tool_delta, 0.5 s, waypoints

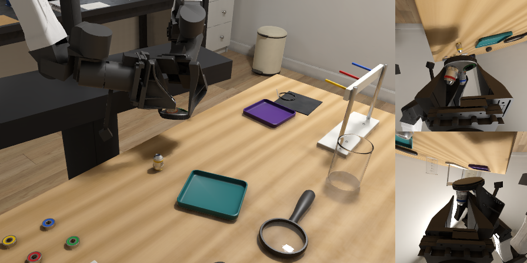R -41 395 759, 95 20 24, -26 8 96, 32. L -26 422 775, -21 48 -85, 95 -12 -30, 69. Camera 510, 3 52 85, 100 -6 0

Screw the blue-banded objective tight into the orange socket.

R492500488500500500500 L500501500499500500490
